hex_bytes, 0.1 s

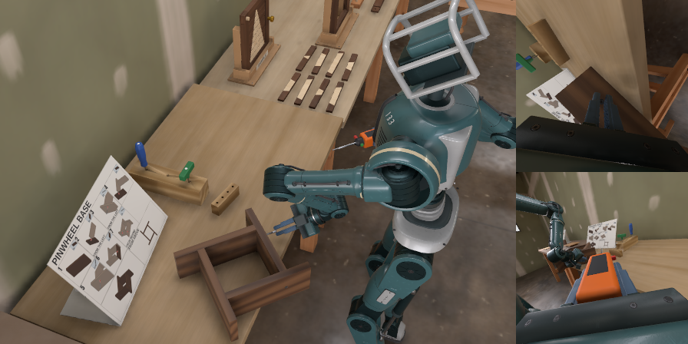R 369 1263 1415, -92 1 -39, -39 0 92, 42. L 42 1383 1113, -85 53 -1, 35 54 -76, 9. Base. Camera 2240, -1 71 71, 100 2 0

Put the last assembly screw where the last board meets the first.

800800800800800800B647F280080F800800800EC1800800800
